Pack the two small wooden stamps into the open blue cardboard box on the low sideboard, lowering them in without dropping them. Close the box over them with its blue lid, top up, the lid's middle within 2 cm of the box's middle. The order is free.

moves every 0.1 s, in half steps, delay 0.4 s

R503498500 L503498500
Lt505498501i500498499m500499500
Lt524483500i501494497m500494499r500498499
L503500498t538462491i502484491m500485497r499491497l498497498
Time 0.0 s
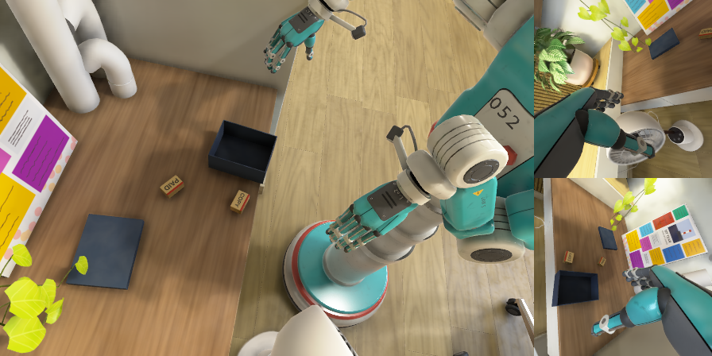C562 R526610365500600500412500453063t510492581i514569582m503570583r492570580l481569568e585579406 L544607290500600500588500547063t510508581i514431582m503430583r492430580l481431568e596610289

Lt533446478i503480486m500474489r498481490l496494496
Lt507442469i503482486m500477486r497482489l494489491
Lt488458476r498489492l494490490
Lt487480489i501497496m500495495r499494494l497496496
Lt492494498i500501501m501500500r499495495
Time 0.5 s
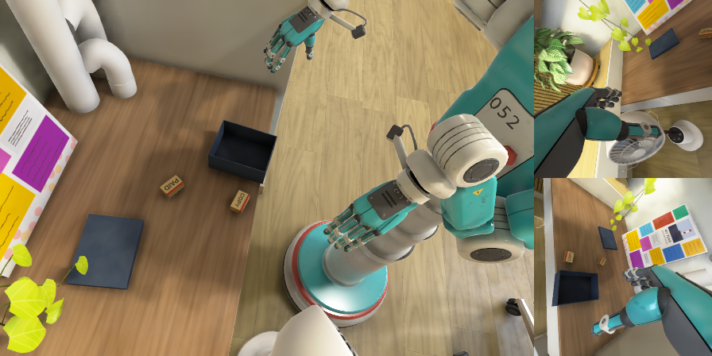C562 R526610366500600500412500453063t510492581i514569582m503570583r492570580l481569568e585579406 L544607291500600500588500547059t534492581i515423579m503423582r492427579l481431567e595610289

Lt496502504i501506506m500517512r500504503l499500499
Lt494507508i501511509m500555511r502538513l501517509
Lt489511510i501516512m500569484r504565496l507545504
Lt485512509i501514508m501551461r504558468l511552482
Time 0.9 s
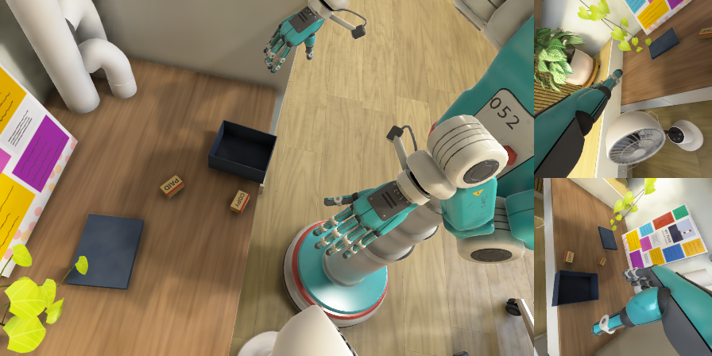C562 R526610366500600500412500453063t510492581i514569582m503570583r492570580l481569568e585579406 L544607290500600500588500547021t542435551i518406565m503400569r489409568l475421559e596610289

Lt488506503r502529461l508533467
Lt493504501i500505502r501505476l505510475
Lt498501499m500499495
Lt500502500r500500497l500500496
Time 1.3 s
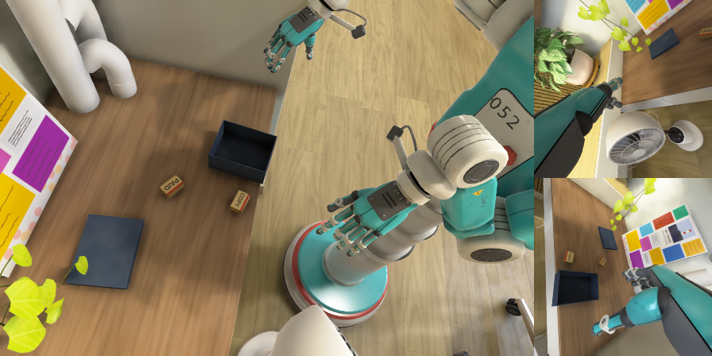C562 R526610366500600500412500453063t510492581i514569582m503570583r492570580l481569568e585579406 L544607290500600500588500547000t533440559i519417575m503454579r492446578l478442570e596610289

R494494489500498500500 L494492499500504503500m500500499r500500499l500499497
R482484476497494500500e459504496 L483480498499510508500e481490479
R466474463495490496500e435496494 L468466494497518512500e470482460
R451464449494486495500 L457456493495524516500e462474451
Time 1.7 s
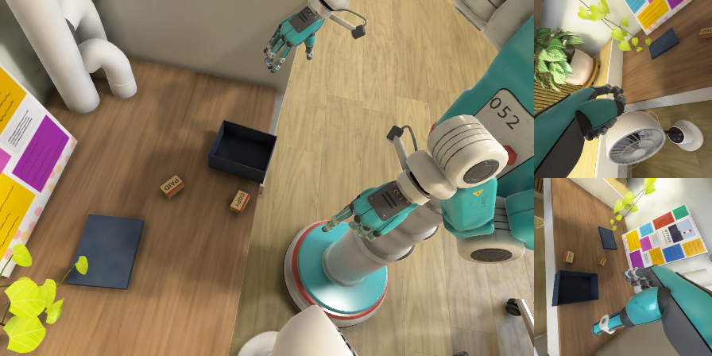C562 R526610366500600500412500453063t510492581i514569582m503570583r492570580l481569568e585579406 L544607290500600500588500547000t521447562i519427580m504474543r494475540l486476539e596610289

R442460441494484495500 L451450492495528519500e461468449
R443458438492484496500 L451448492494528522500e464464449
R443456438492484496500 L451448492494528522500e467460450
R443454438492482496500 L451448492496528521500e470456450
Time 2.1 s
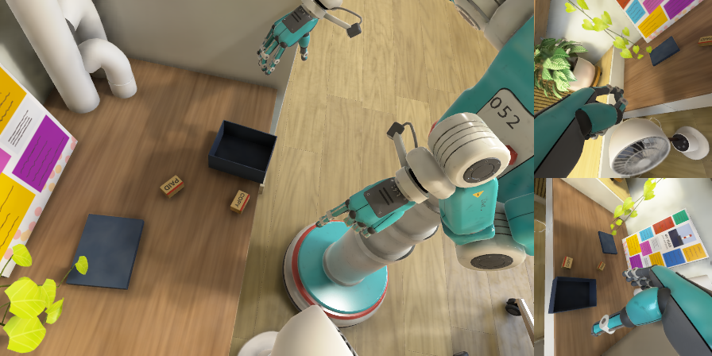C562 R522607361502600498414500450063t510492581i514569582m503570583r492570580l481569568e577579405 L540603290495600499591505540000t522448562i519427580m504474542r494475539l485475536e592608285

R443456438494482495500 L457454493496526518500e476458455
R444458440494484495500 L465462494497520515500e483464465
R452462446492486496500 L479476496497512510500e490476477
R464472459493490498500
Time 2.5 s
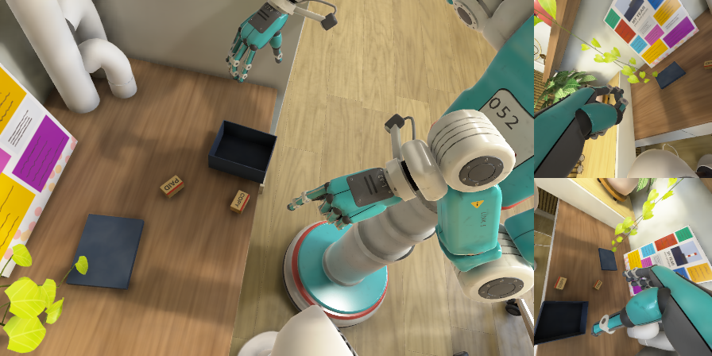C562 R509598348506600493420501440063t510492581i514569582m503570583r492570580l481569568e557565401 L528593289480598497596520520000t522448562i519427580m504474542r494475539l485475536e584600274

R481482475496494498500
R496490488
R502494496
L504498499
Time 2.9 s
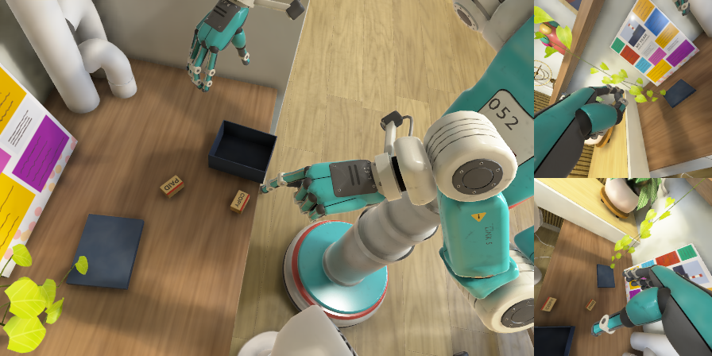C562 R496590336511599490428501431063t510492581i514569582m503570583r492570580l481569568e544549389 L520585287470595498595530505000t522448562i519427580m504474542r494475539l485475536e580593267

hold
hold
hold
hold
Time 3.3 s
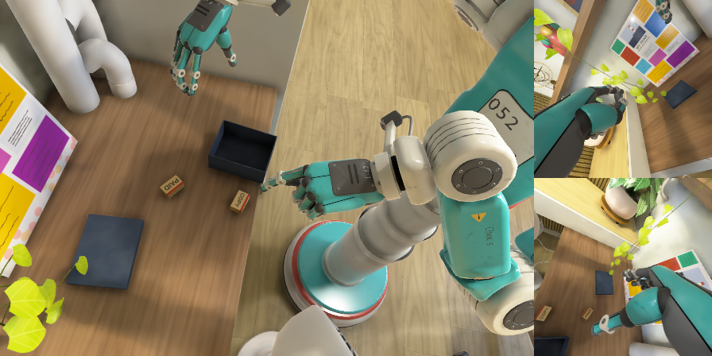C562 R493587333513598488430500429063t510492581i514569582m503570583r492570580l481569568e541547385 L519585287469595498595531505000t522448562i519427580m504474542r494475539l485475536e580593267

R507498500 L504498499
R509498498 L507498500
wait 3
L502500499
R504504499 L502506499
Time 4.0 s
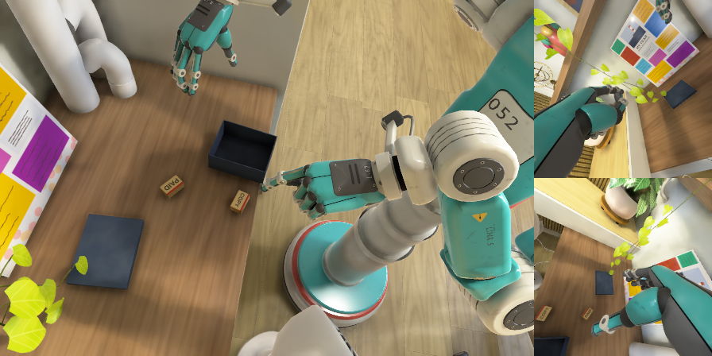C562 R493587333512599488430500429063t510492581i514569582m503570583r492570580l481569568e542547385 L520585287469595498595531505000t522448562i519427580m504474542r494475539l485475536e580593267

R504514499e496516495 L504514499e500516503
R504524499e496528495 L504524499e495528504
R504530499e496534495 L503532500e494538502
R504538499e496538495 L502538499e495542504
R504546499e495542496 L503546498e500548503
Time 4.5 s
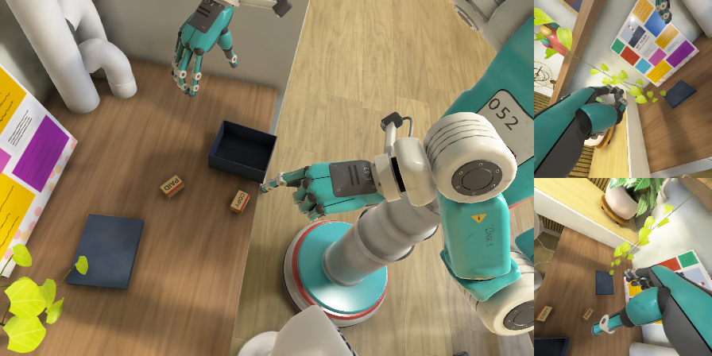C562 R494588332512599488430500429063t510492581i514569582m503570583r492570580l481569568e542547385 L520586287469595498595531505000t522448562i519427580m504474542r494475539l485475536e581593267

R506552501e495544496 L504554499e502552503
R504546499e495542496 L504548499500502500500e498548501
R504544499e495542496 L504542499e496546501
R504542499e495544496 L503540500e494544502
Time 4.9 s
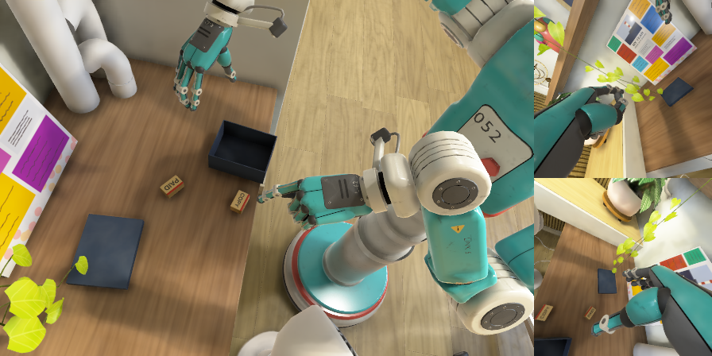C562 R493596332513598488430500429063t510492581i514569582m503570583r492570580l481569568e541554385 L520593287469595498595531505000t522448562i519427580m504474542r494475539l485475536e580601267

R504540499e495544496 L503542500e494544502
R504540499e495544496 L503542498e496544501
R504540499e495542496 L503540498e496544501
R504540499e495542496 L503540500e496544501
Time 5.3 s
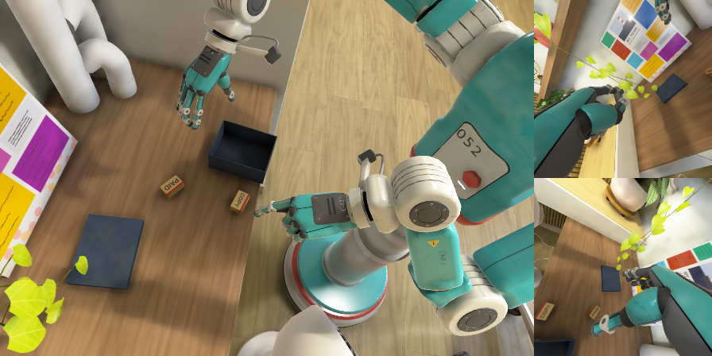C562 R494607332512599488430500429063t510492581i514569582m503570583r492570580l481569568e541563385 L520604287469595499595531504000t522448562i519427580m504474542r494475539l485475536e580612267

R504540499e495542496 L503540500e493542500
R504542499e495544496 L504542499e496544501
R504540499e495542496 L504540499e496544501
R504538499e495540496 L503538500e494542502
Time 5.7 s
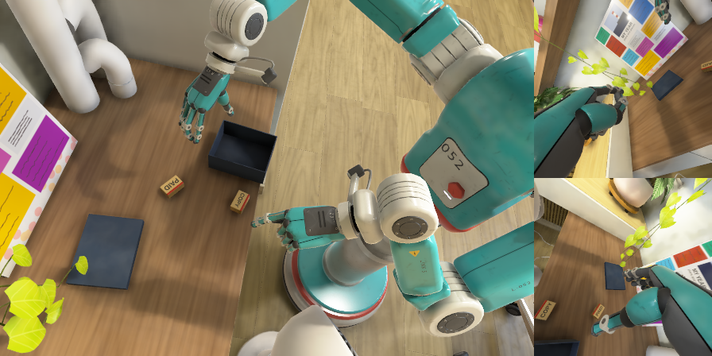C562 R494616332513598488430500429063t510492581i514569582m503570583r492570580l481569568e541573385 L520613287469595499595531504000t522448562i519427580m504474542r494475539l485475536e580621268

R504536502e495540496 L502538499e493540500
R504540502e495542496 L502540499e496544501
R504540499e495542496 L504540499e494544502
R504540499e495544496 L504540499e493544500
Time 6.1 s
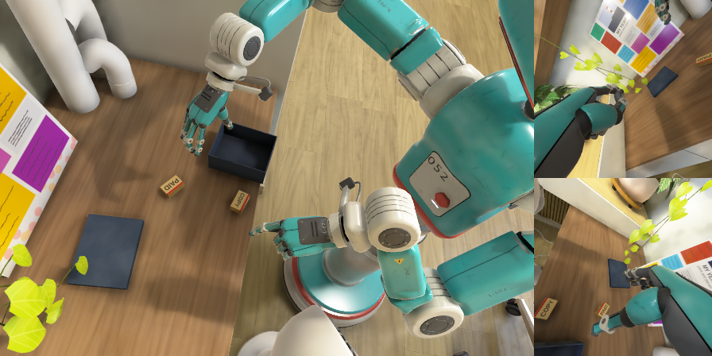C562 R494625332512599488430500429063t510492581i514569582m503570583r492570580l481569568e540582386 L520622287469595499595531504000t522448562i519427580m504474542r494475539l485475536e579631268

R504540499e495546496 L503542498e493544500
R504542499e493546498 L503544500e496546501
R504538499e495542496 L503540500e493542500
R503538500e495542496 L503540500e493544500
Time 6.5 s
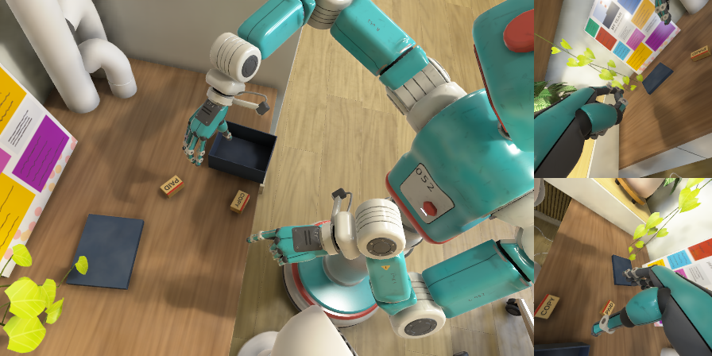C562 R494634332512598488430500429063t510492581i514569582m503570583r492570580l481569568e540591386 L520631287469595499595531504000t522448562i519427580m504474542r494475539l485475536e578641268

R504542499e493544498 L503542500e494546502
R504542499e494544499 L503540500e494544502
R506538501e496542498 L504538499e494542502
R504536502e496540498 L503536498e493542500
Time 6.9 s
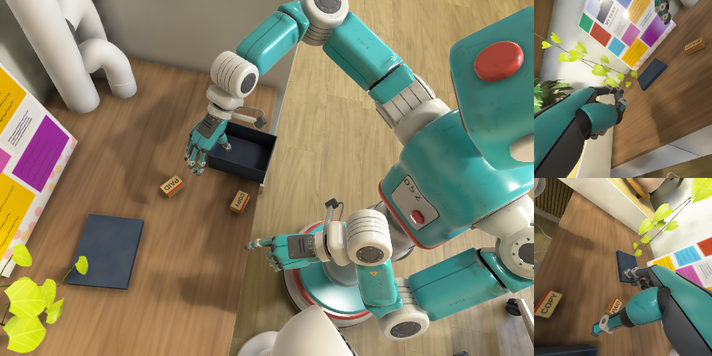C562 R494643332512599488430500429063t510492581i514569582m503570583r492570580l481569568e540600387 L520640287469595499595531504000t522448562i519427580m504474542r494475539l485475536e577650268

R504534499e496540498 L502536499e491542502
R504530499e496540498 L503530500e487540503
R504522499e496532498 L504522499e487532503
R503512500e498518497 L503512500e492520503
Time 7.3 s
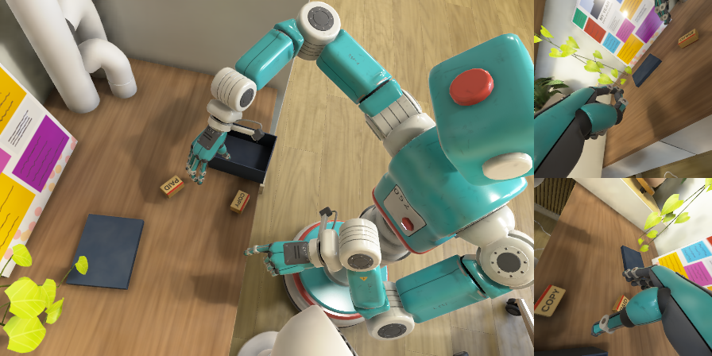C562 R494652332512599488430500429063t510492581i514569582m503570583r492570580l481569568e539610387 L520649287469595499595531504000t522448562i519427580m504474542r494475539l485475536e576660268

R506502501
hold
hold
hold
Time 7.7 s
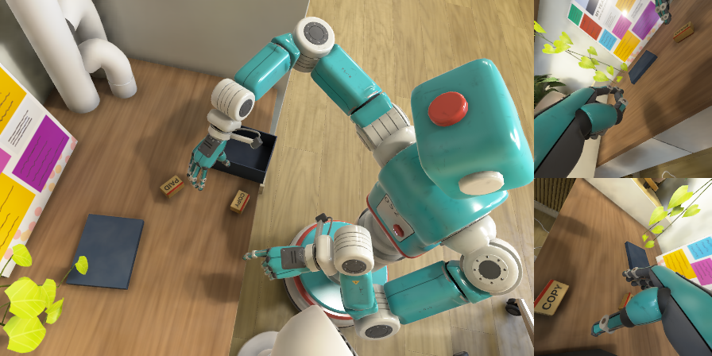C562 R494658332512599488430500429063t510492581i514569582m503570583r492570580l481569568e539618388 L520655287469595499595531504000t522448562i519427580m504474542r494475539l485475536e574668269

hold
R477504500
R448510502500498500500
R424516503
R414522503
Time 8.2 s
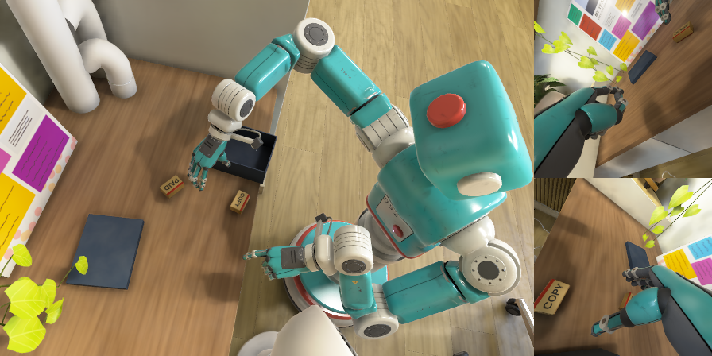C562 R494658332512599488430500429063t510492581i514569582m503570583r492570580l481569568e539619388 L520655287469595499595531504000t522448562i519427580m504474542r494475539l485475536e573669269

R426524501
R448522502
R473514501
R490506500
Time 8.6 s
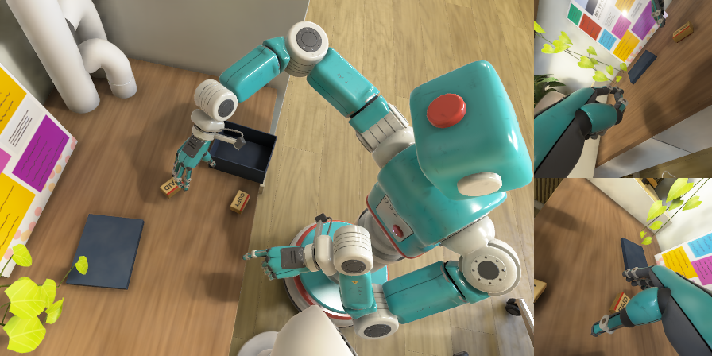C562 R484660333513598488431501428063t510492581i514569582m503570583r492570580l481569568e534618381 L520655287469595499595531504000t522448562i519427580m504474542r494475539l485475536e573669269

R500502500
hold
hold
hold
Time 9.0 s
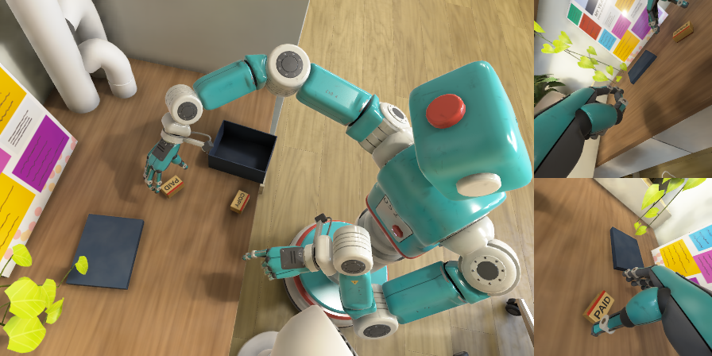C562 R471664333513598488431500428063t510492581i514569582m503570583r492570580l481569568e527621371 L520655287469595499595531504000t522448562i519427580m504474542r494475539l485475536e573669269

R506506501505502506500
R506518501510502513500
R506528501514502515500
R504536499515504516500
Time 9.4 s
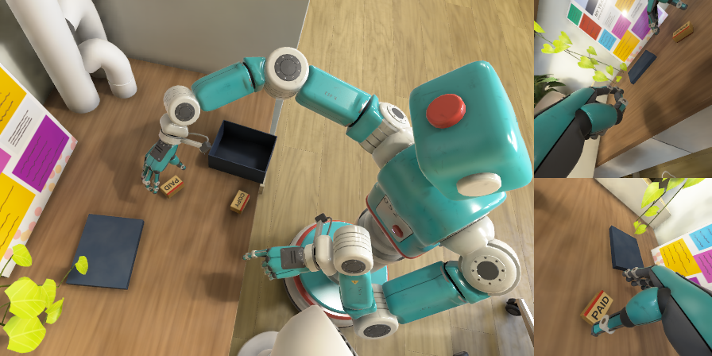C562 R470665333513598488431500428063t510492581i514569582m503570583r492570580l481569568e527622370 L520655287469595499595531504000t522448562i519427580m504474542r494475539l485475536e573669269

R504540499511502512500
R504540499508500507500
R506534501
R506524501
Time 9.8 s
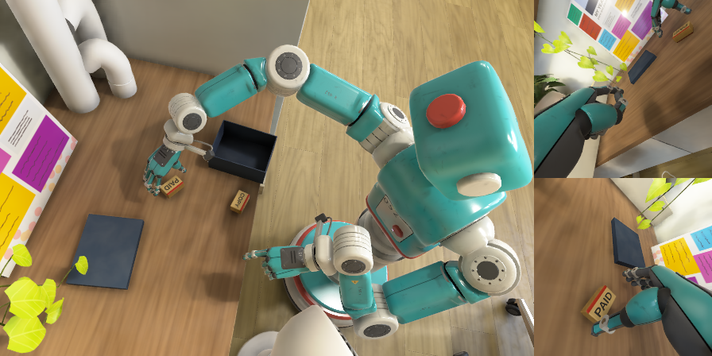C562 R470670334504600495429500429063t510492581i514569582m503570583r492570580l481569568e527621371 L520655287469595499595531504000t522448562i519427580m504474542r494475539l485475536e573669269

R504512499 L504498499
hold
hold
hold
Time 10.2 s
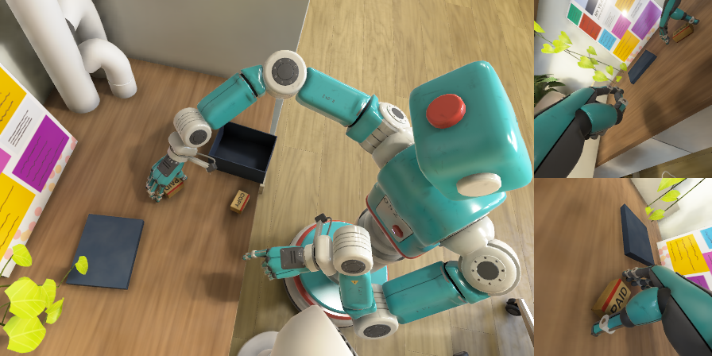C562 R470678334500600500429500429063t510492581i514569582m503570583r492570580l481569568e526623371 L520655287469595499595531504000t522448562i519427580m504474542r494475539l485475536e573669269

hold
Rt500505501i500496501m500495500r500495500l500497502
Ri500495501
Rt500506500i500494500m500495500r500495500l500496502
Rt500505500i500496500m500495500r500495500l500496502
Rt500505500i500496500m500495500r500495500
Rt500505500i500495500m500495500r500495500l500497501
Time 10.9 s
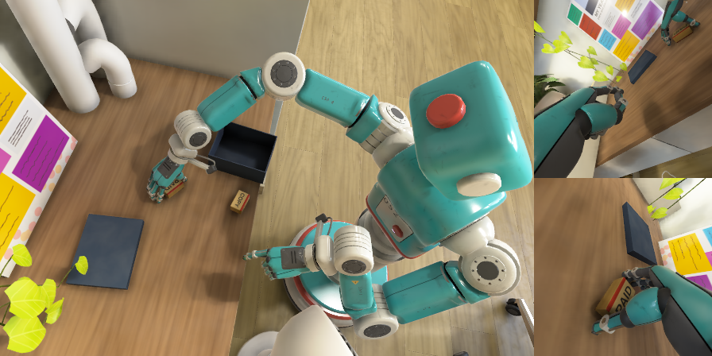C562 R470679334500600500429500429062t510495582i514567583m503567583r492567580l481567569e526624370 L520655287469595499595531504000t522448562i519427580m504474542r494475539l485475536e573669269

Rt500505500m500495500r500495500l501496501
Rt500505500i500496500m500495500r500495500
Rt500505500i500496500m500495500r500495500l500492501
Rt499500500i500496500m500498500r500495500
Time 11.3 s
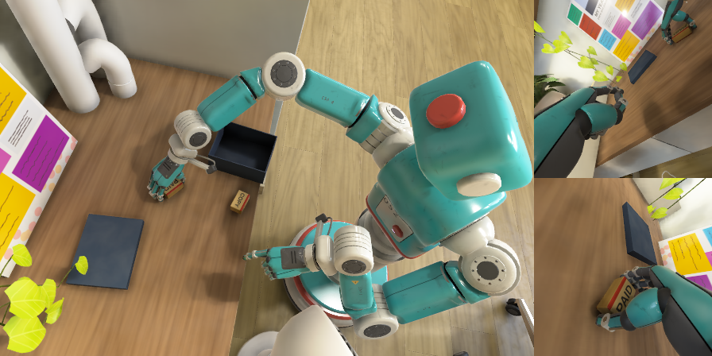C562 R470679334500600500429500429050t510501582i514561583m503561583r492561580l481563571e526624370 L520655287469595499595531504000t522448562i519427580m504474542r494475539l485475536e573669269

Rt500504500i500499500l500496500
Rt500514499i500496500m500498500r500499500
Rt501524496i500492499m500495499r500499500
Rt501524496i500490499m500494499r500498500
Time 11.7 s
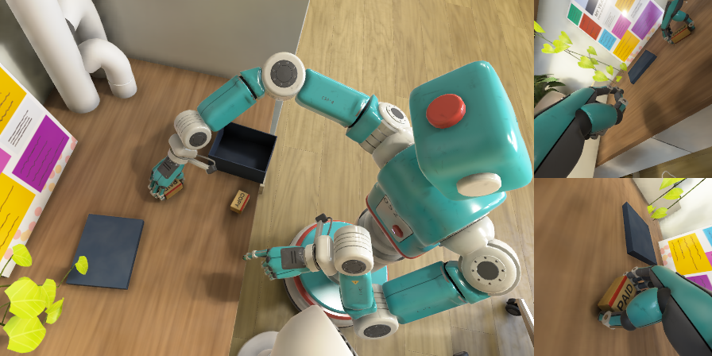C562 R470679334500600500429500429042t510504582i514556583m503556583r492556580l482555572e526624370 L520655287469595499595531504000t522448562i519427580m504474542r494475539l485475536e573669269

Rt501523495i500487498m500491498l500498500
Rm500490498r501497500
Rr501497499
hold
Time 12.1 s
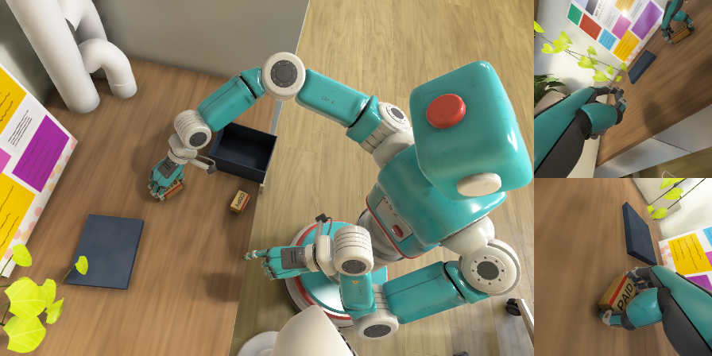C562 R470679334500600500429500429040t510506582i514557583m503557583r491555580l482553572e526624370 L520655287469595499595531504000t522448562i519427580m504474542r494475539l485475536e573669269

hold
hold
hold
hold
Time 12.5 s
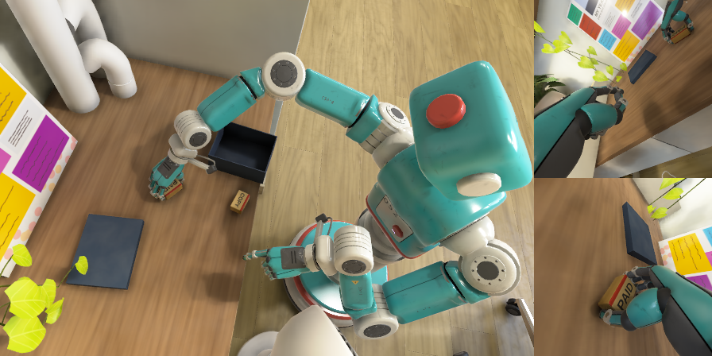C562 R470679334500600500429500429040t510507582i514556583m503557583r491553580l482551572e526624370 L520655287469595499595531504000t522448562i519427580m504474542r494475539l485475536e573669269

R504474499
R506448501
R511426502500502500500
R516418505500506500500
R535432516500512500500
R556454528500520500500
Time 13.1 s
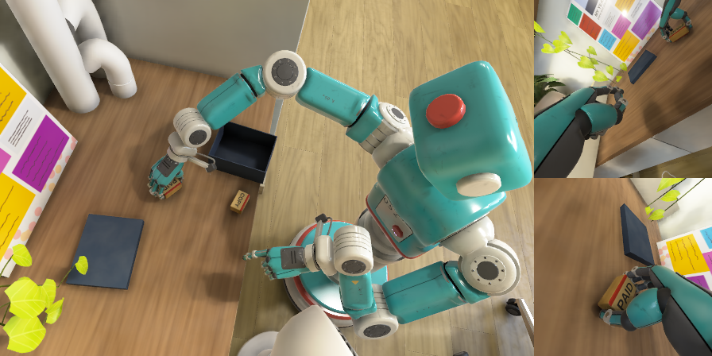C562 R470676334500600500429500429040t510506582i514556583m503557583r491552580l482551572e526623371 L520655287469595499595531504000t522448562i519427580m504474542r494475539l485475536e573669269

R574476537500528500500e553464553
R584492541500532500500e560474555
R590496542500534500500
R590498542500534500500
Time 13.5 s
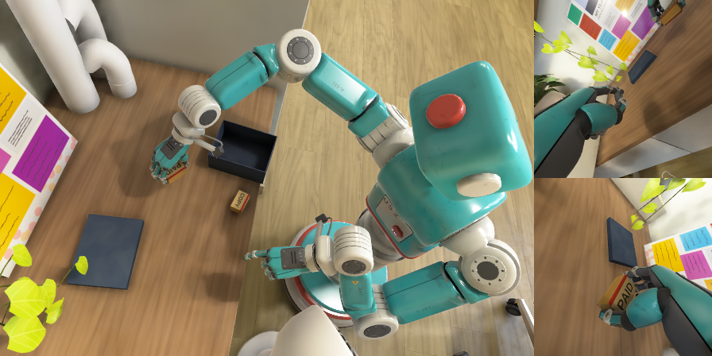C562 R475661336500600500425500434040t510506582i514556583m503557583r491552580l482551572e531615375 L520655287469595499595531504000t522448562i519427580m504474542r494475539l485475536e573669269

R588498543500534500500e568476533
R584498541500532500500
R569498535500526500500
R551500524500518500500
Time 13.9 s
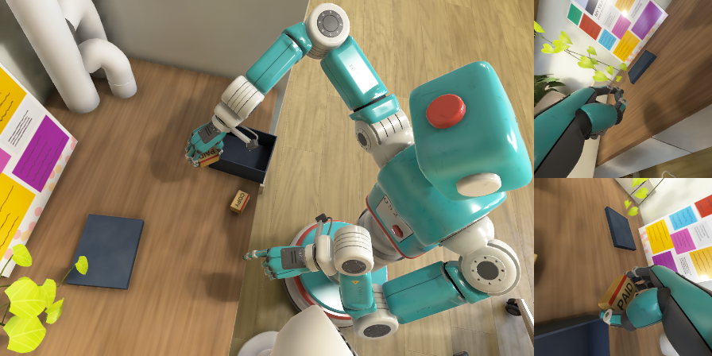C562 R492660345500600500412500453040t510506582i514556583m503557583r491552580l482551572e544610388 L520655287469595499595531504000t522448562i519427580m504474542r494475539l485475536e573669269

R531500514500512500500
R515498506
Ri498487499
R503498500502500499500
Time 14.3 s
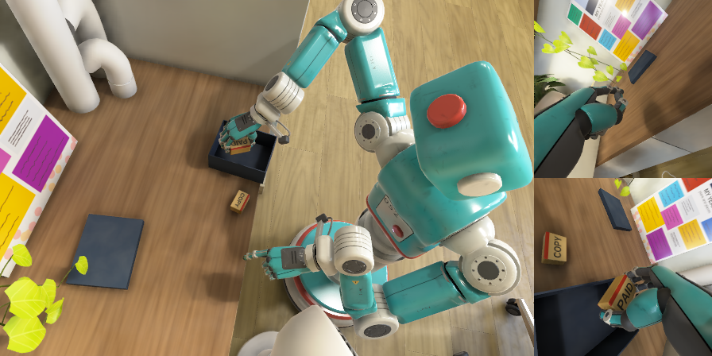C562 R507660352499600500404499472040t510506582i514556583m503557583r491552580l482551572e559604393 L520655287469595499595531504000t522448562i519427580m504474542r494475539l485475536e573669269

hold
hold
hold
hold
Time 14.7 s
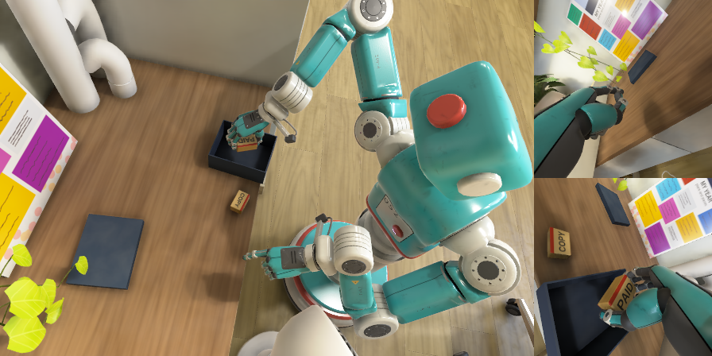C562 R510660354499600500403499476040t510507582i514556583m503557583r491552580l482551572e563603394 L520655287469595499595531504000t522448562i519427580m504474542r494475539l485475536e573669269

hold
hold
R500498500
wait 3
R504516499
R504536499t500523495i500486498r502499501
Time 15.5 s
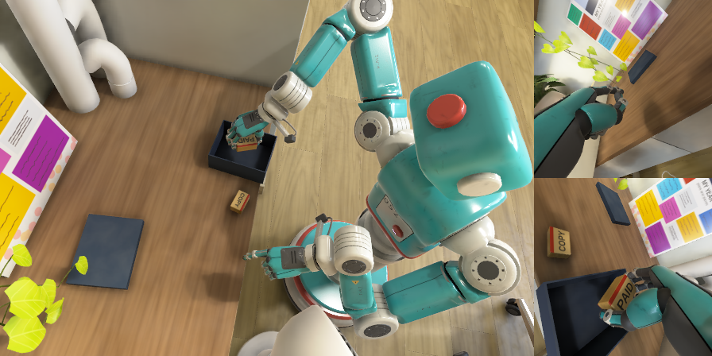C562 R510660354500600500403500476040t510507582i513556583m503557583r491552580l482551572e562602393 L520655287469595499595531504000t522448562i519427580m504474542r494475539l485475536e573669269

R504554502
R504562502
R503558500
R504548499
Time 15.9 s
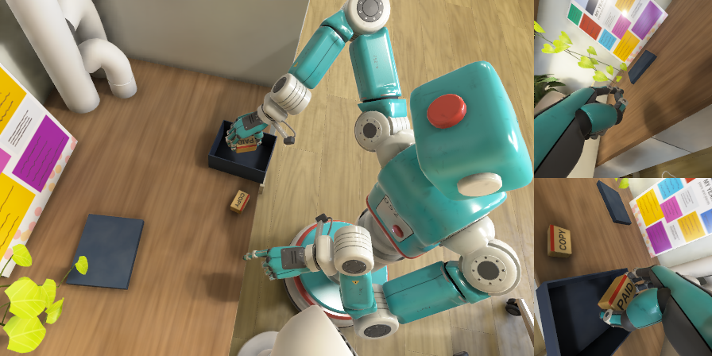C562 R510662354500600500403500476040t510507582i513556583m503557583r491552580l482551572e562603394 L520655287469595499595531504000t522448562i519427580m504474542r494475539l485475536e573669269

R504534499
R503520500
hold
hold
